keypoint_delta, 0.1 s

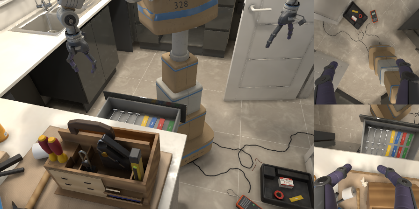R -339 569 815, 1 100 0, 98 -1 -18, 57, tips 0 -42 146, 0 31 147. L 573 577 1014, 0 100 0, -88 0 -48, 126, tips 0 75 146, 0 -74 147. Camera 1738, -3 70 72, 100 4 0

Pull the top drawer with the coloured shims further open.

R471499505513499503485500497t500512500i500497500 L500500500500500500500500500
